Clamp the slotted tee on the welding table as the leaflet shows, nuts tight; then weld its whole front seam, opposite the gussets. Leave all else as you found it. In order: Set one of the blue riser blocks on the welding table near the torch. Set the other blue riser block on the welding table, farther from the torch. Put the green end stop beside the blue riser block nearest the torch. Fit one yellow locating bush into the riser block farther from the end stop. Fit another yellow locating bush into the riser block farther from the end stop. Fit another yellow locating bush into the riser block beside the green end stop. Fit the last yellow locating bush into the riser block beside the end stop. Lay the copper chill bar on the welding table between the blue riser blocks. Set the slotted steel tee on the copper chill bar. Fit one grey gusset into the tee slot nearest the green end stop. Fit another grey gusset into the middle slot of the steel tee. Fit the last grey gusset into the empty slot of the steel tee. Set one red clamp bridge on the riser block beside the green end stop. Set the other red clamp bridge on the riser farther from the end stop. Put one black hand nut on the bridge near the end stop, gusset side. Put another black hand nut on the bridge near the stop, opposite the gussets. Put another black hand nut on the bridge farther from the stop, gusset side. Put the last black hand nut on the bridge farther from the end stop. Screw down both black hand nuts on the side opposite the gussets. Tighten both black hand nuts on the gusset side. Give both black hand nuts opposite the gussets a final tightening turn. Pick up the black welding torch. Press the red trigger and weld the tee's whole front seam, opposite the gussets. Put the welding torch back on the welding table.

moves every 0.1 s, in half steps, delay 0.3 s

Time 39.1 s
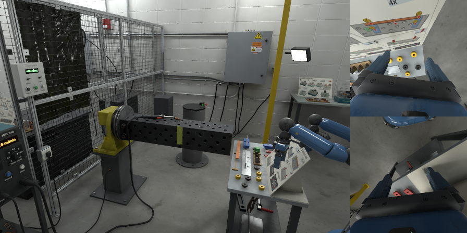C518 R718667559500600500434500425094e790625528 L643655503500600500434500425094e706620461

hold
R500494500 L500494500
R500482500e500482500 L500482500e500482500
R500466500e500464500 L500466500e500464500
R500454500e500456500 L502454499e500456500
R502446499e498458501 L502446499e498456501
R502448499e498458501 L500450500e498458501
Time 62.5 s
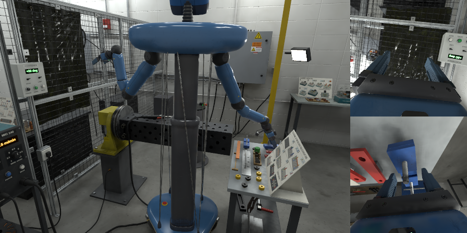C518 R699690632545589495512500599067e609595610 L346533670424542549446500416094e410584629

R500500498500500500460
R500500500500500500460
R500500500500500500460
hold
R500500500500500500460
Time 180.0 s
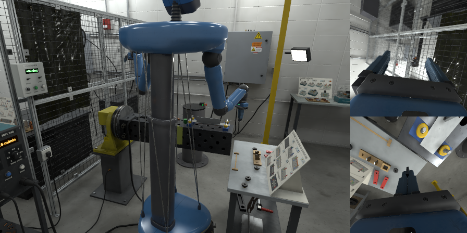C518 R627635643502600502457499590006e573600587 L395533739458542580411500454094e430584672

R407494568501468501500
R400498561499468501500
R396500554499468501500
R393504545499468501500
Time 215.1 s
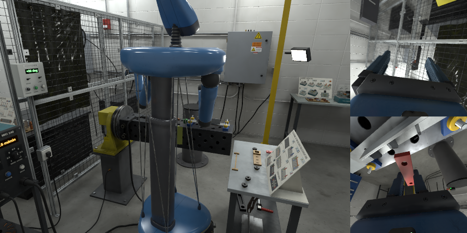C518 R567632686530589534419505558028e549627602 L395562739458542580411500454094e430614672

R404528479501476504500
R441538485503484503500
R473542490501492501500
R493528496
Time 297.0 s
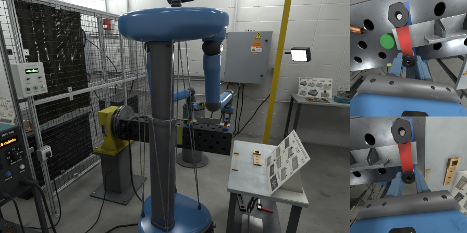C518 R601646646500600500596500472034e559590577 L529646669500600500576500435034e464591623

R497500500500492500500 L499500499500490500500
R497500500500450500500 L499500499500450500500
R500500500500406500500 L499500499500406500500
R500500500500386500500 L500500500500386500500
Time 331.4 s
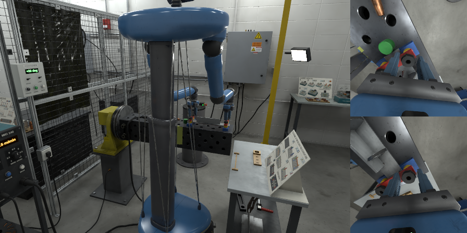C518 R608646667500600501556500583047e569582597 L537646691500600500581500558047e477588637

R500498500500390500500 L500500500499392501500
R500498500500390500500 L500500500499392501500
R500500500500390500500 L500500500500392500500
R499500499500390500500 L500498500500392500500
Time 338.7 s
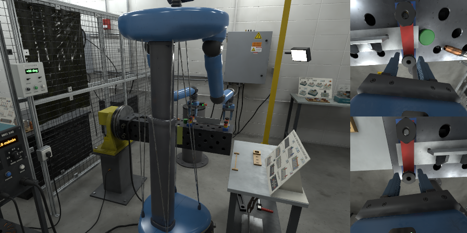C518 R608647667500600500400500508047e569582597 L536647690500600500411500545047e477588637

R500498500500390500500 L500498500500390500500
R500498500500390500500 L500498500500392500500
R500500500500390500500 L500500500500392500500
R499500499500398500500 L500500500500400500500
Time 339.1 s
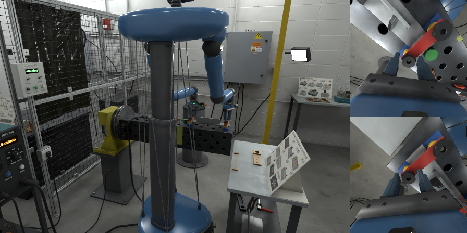C518 R608647667500600500428500431047e569582598 L536647691500600499407500464047e477588637

R499500499500436500500 L499500499500438500500
hold
hold
L501498499501500501500
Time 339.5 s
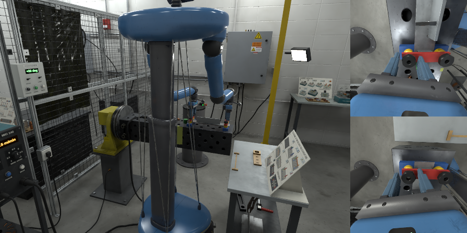C518 R608647667500600500496500400047e569582598 L536647691500600499456499410047e477588637

hold
hold
R500498500500500500460 L500500500500500500460
R500498500500500500460 L499500501500500500460
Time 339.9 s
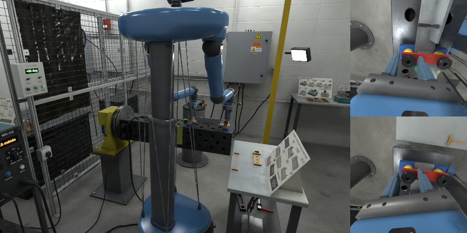C518 R608647667500600500500500400047e569582598 L536647690499600500460500408047e477588637

R500500500500500500460 L499500501501500499460
R500500500
L499500499500500500460
R501498499500500500465 L500498500500500500490
R501498499500508500500 L500498500500508500490
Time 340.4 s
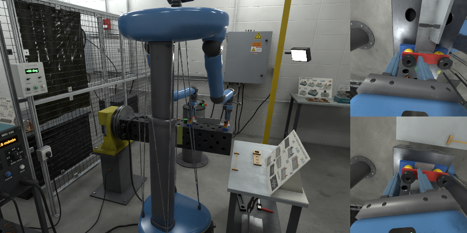C518 R608647667500600499500499400039e569582598 L536647691500600500460500408038e477588637

R500498500501546499500 L500498500500546500490
R500498500500588500500 L500500500500586500500
R500498500500606500500 L500500500500604500500
R500498500500608500500 L500500500499608501500
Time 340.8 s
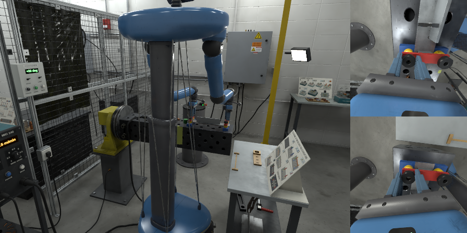C518 R608647667500600500493500400035e569582598 L536647690500600500453500411035e477588637

R500498500500610500500 L500500500499608501500
R500498500500610500500 L500500500500608500500
R500498500500610500500 L500500500500610500500
R500498500500610500500 L500500500500608500500
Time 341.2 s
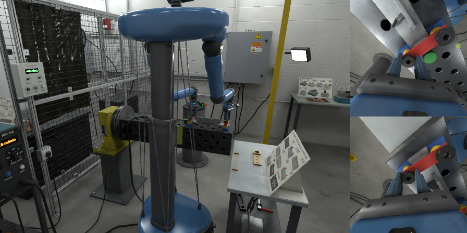C518 R608647667500600500424500435035e569582598 L536647690500600500405500470035e477588637

R500498500500610500500 L500500500500608500500
R500498500500610500500 L500500500500608500500
R500498500500610500500 L501500499500608500500
R500498500500610500500 L501500499500608500500
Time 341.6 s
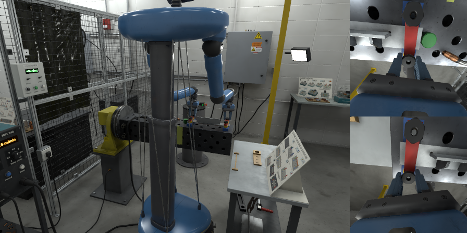C518 R608647667500600500401500513035e569582597 L536647690500600500413500550035e477588637

R501498499500610500500 L501500499500608500500
R501498499500610500500 L501500499500608500500
R501498499500610500500 L501500499500610500500
R500498500500610500500 L501500499500608500500
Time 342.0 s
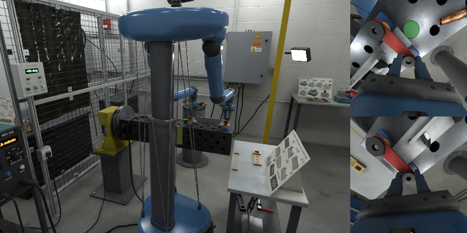C518 R608647667500600500443500582035e569582597 L536647690500600500477500597035e477588637

R501498499500610500500 L501500499500608500500
R501498499500610500500 L501500499500608500500
R501498499500610500500 L501500499500608500500
R501498499500610500500 L501500499500610500500
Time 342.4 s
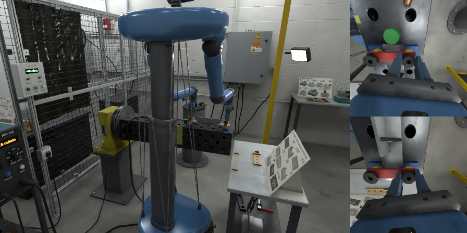C518 R608647667500600500513500599035e569582597 L536647691500600500547500588035e477588637

R501498499500610500500 L501500499500610500500
R501498499500610500500 L501500499500608500500
R501498499500610500500 L501500499500608500500
R501498499500602500512 L501500499500600500512
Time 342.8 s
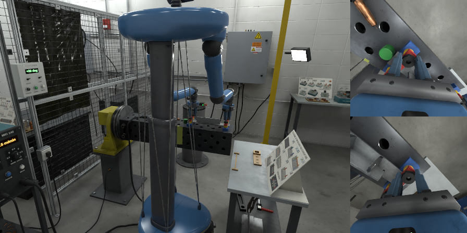C518 R608647667500600500582500557035e569582597 L536647691500600500597500525035e477588637

R501498499500564500500 L501500499500562500500
L501498499500522500500
hold
R499500499500500500500
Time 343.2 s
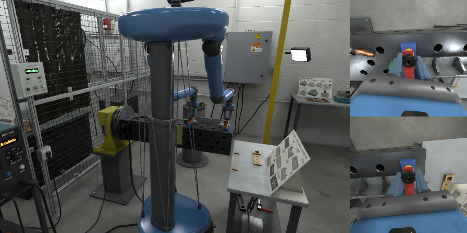C518 R608647667500600500597500474035e569582597 L536647691500600500583500444035e477588637

L500500500
R499500499500492500500 L499500501500492500500
R500500500500454500500 L497500500500454500500
R500500500500412500500 L499500499500414500500
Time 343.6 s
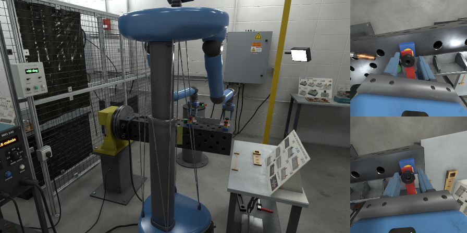C518 R608647667500600500595500470047e569582597 L537647690500600500580500440047e477588637

R500500500500394500500 L500500500500396500500
R500500500500390500500 L500498500500392500500
R500500500500390500500 L500498500500392500500
R500498500500390500500 L500500500500392500500
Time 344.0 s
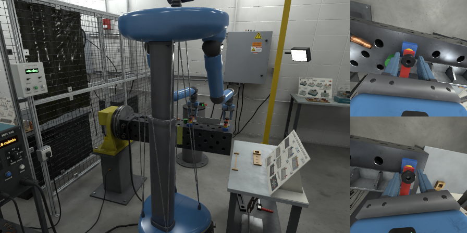C518 R608647667501600500600499504047e569582597 L536647690500600500595500470047e477588637

R499498499500390500500 L500500500500392500500
R499500499500390500500 L499500499500392500500
R500500500500392500500 L499500499500392500500
R500498500500392500500 L500500500500392500500
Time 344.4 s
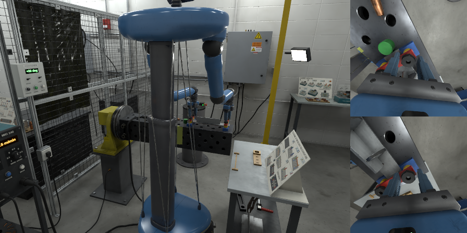C518 R608647667500600500564499577047e569582597 L536647691500600500587500549047e477588637

R500498500500390500500 L500498500500392500500
R500500500500390500500 L500498500500392500500
R500500500500390500500 L500500500500392500500
R500500500500390500500 L500500500500392500500
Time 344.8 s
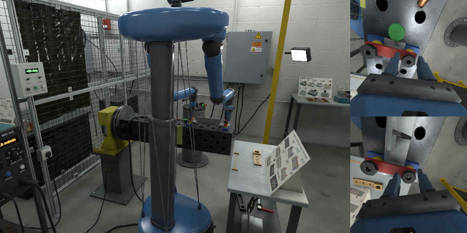C518 R608647667500600501476499597047e569582597 L536647691500600500513500599047e477588637

R500500500499390499500 L500500500500392500500
R499498499499390499500 L500498500500392500500
R499498499500390500500 L500498500500392500500
R500500500500390500500 L499500499500392500500
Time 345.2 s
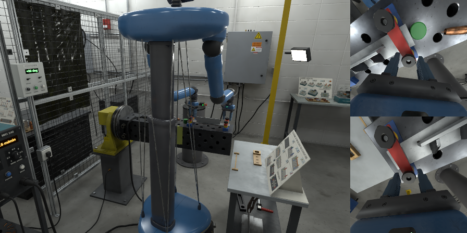C518 R608647667499600500412499547047e569582597 L536647691500600500436500577047e477588637

R500500500500390500500 L500500497500392500500
R500500500500390500500 L501500499500392500500
R500500500500392500500 L500500500500392500500
R500498500500390500500 L500500500500392500500
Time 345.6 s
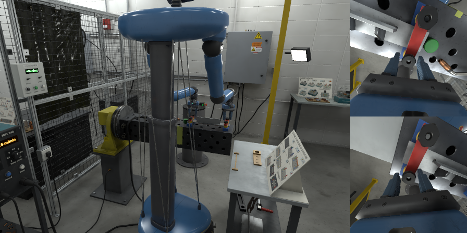C518 R608647667500600500406500466047e569582597 L536647690500600500400500505047e477588637

R500498500500390500500 L500498500500392500500
R500500500500398500500 L500498500501400499500
R499500499500436500500 L500500500501438499500
L499500499500478500500
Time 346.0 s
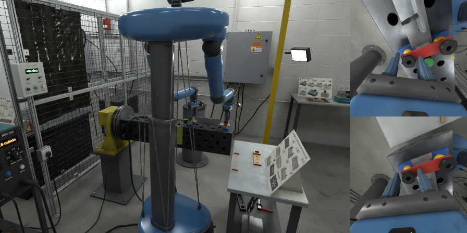C518 R608647667500600500453500412047e569582598 L536647690499600500422499438047e477588637

hold
hold
R500500500500500500460 L500500500500500500460
R500500500500500500460 L500500500500500500460
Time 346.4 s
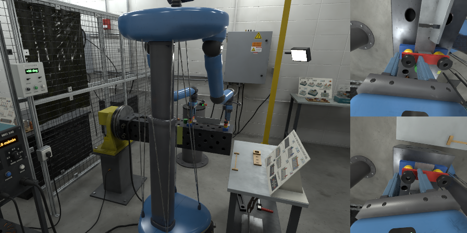C518 R608647667500600500500500400047e569582598 L536647690500600500460500408047e477588637

R500498500500500500460 L500500500500500500460
hold
L500498500500500500465
R500500500500500500465
R500500500500508500500 L500498500500508500500
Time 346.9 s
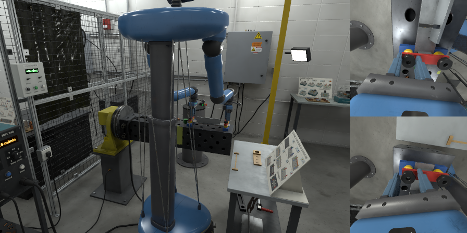C518 R608647667500600500500500400040e569582598 L536647690500600500460500408035e477588637

R500500500500546500500 L500498500500546500500
R501500499500588500500 L500498500500586500500
R500500500500606500500 L500498500500604500500
R500500500500610500500 L500498500500608500500
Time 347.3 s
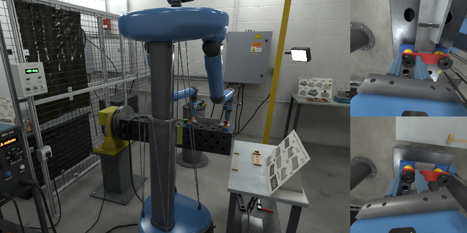C518 R608647667500600500493500400035e569582598 L536647690500600500454500411035e477588637

R500500500500610500500 L500498500500608500500
R500500500500606500500 L501498501500604500500
R500500500500578500500 L501498501500578500500
R500500500500552500500 L501498501500552500500
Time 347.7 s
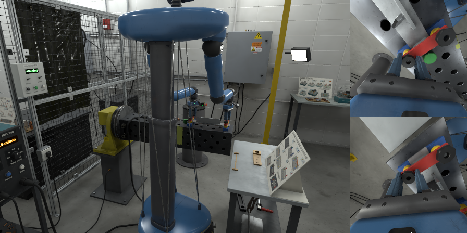C518 R608647667500600500431500428035e569582598 L536647690500600500408500460035e477588637

R500500500500540500500 L501498501500538500500
R500500500500536500500 L501498501500536500500
R500500500500536500500 L501498501500536500500
R500500500500536500500 L501498501500536500500
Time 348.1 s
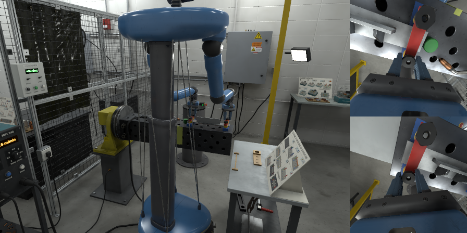C518 R608647667500600500402500480035e569582598 L536647690500600500402500519035e477588637

R500500500500536500500 L501498501500536500500
R500500500500536500500 L501498501500534500500
R500500500500536500500 L501498501500534500500
R500500500500536500500 L501498501500536500500
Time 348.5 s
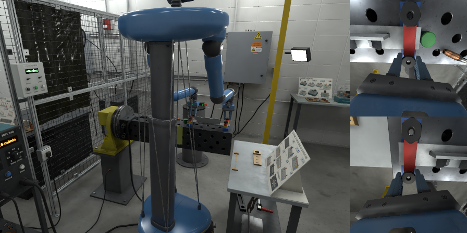C518 R608647667500600500401500512035e569582597 L536647690500600500413500548035e477588637

R500500500500536500500 L503498500500536500500
R500500500500540500500 L503498500500540500500
R500500500500566500500 L503498500500566500500
R500500500500594500500 L503498500500594500500
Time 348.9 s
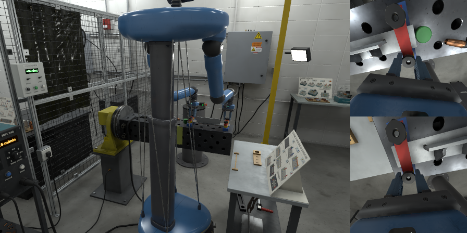C518 R608647667500600500408500538035e569582597 L536647690500600500429500570035e477588637

R500500500500608500500 L503498500500606500500
R500500500500606500500 L503498500500602500500
R500500500500578500500 L503498500500578500500
R501500499500552500500 L503498500500552500500
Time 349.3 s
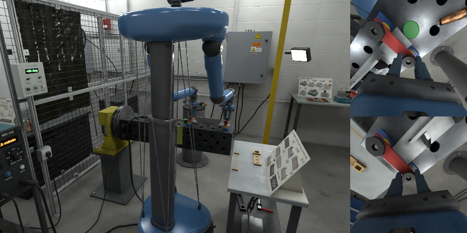C518 R608647667500600500443500582035e569582597 L536647690500600500478500597035e477588637

R501500499500540500500 L503498500500538500500
R501500499500536500500 L503498500500536500500
R501500499500536500500 L503498500500536500500
R501500499500538500500 L501498499500536500500
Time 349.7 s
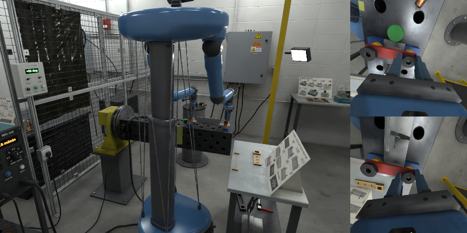C518 R608647667500600500494500600035e569582597 L536647691500600500530500595035e477588637

R501500499500538500500 L501498499500536500500
R501500499500536500500 L501498499500536500500
R501500499500536500500 L501498499500536500500
R501500499500538500500 L501498499500536500500
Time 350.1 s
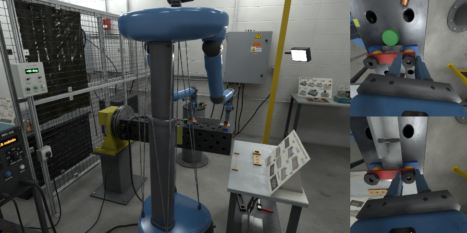C518 R608647667500600500518500598035e569582597 L536647691500600500552500586035e477588637

R501500499500538500500 L501498499500538500500
R501500499500538500500 L501498499500538500500
R501500499500500500500 L501500499500500500500
hold
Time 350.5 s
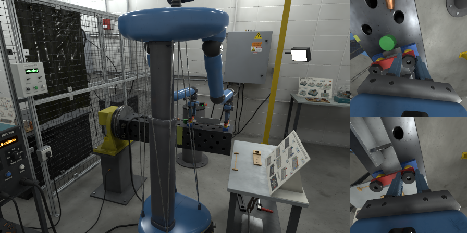C518 R608647667500600500547500588035e569582597 L536647691500600500575500566035e477588637

hold
hold
hold
R500500500500504500500 L501500499500504500500
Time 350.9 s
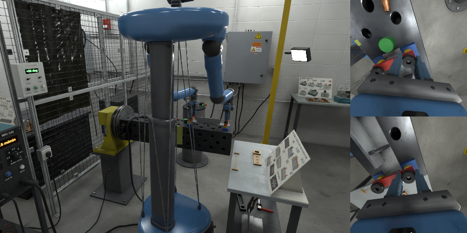C518 R608647667500600500550500586035e569582597 L536647691500600500578500563035e477588637

R500500500500536500500 L501500499500534500500
R500500500500570500500 L501500499500566500500
R500500500500586500500 L501500499500582500500
R500500500500590500500 L501500499500586500500
R500500500500590500500 L501498499500586500500
R500500500500590500500 L500498500500588500500
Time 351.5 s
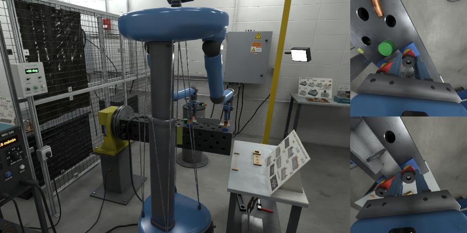C518 R608647667500600500570500571034e569582597 L536647691500600500591500542035e477588637

R500498500500590500500 L500500500500588500500
R500498500500584500500 L500500500500580500500
R500498500501552499500 L500500500500550500500
R500500500501520499500 L500500500500520500500
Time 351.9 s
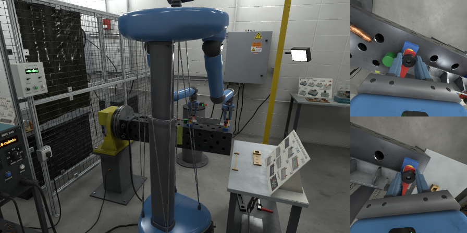C518 R608647667500600499599500513035e569582598 L536647690500600500598500479035e477588637

hold
hold
R500500500500502500512 L499500499500502500512
hold
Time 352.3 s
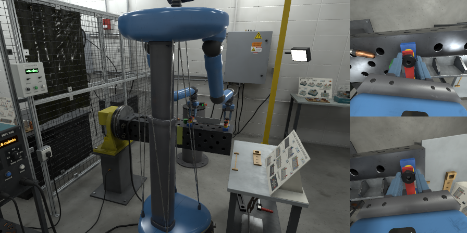C518 R608647667500600500596500474035e569582597 L536647691500600500584500445035e477588637

hold
hold
L500498500
hold
R500496500500492500500 L501496501500494500500
